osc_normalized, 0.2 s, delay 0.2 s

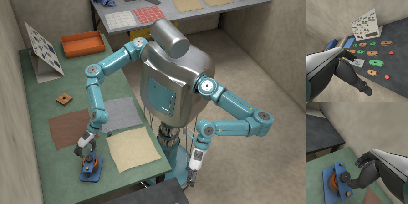R 604 -80 186, 0 0 -100, 98 -18 0, 56, tips 15 11 125, 21 82 125, 4 82 125. L 401 430 332, 0 0 -100, -88 -47 0, 96, tips 15 12 123, 21 -106 124, 4 -106 125. Base. Camera 1040 726 1512, -52 -44 -73, -68 74 3

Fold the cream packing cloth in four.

[0.000, 0.000, 0.000, 0.000, 0.000, 0.000, -0.16, 0.000, 0.000, 0.000, 0.000, 0.000, 0.000, 0.000, 0.000, 0.000, 0.000, 0.000, 0.000, 0.000, 0.000, 0.000, -1.00, 0.000, 0.000, 0.000, 0.000, 0.000, 0.000, 0.000, 0.000, 0.000, -0.114, 0.210, -0.138]
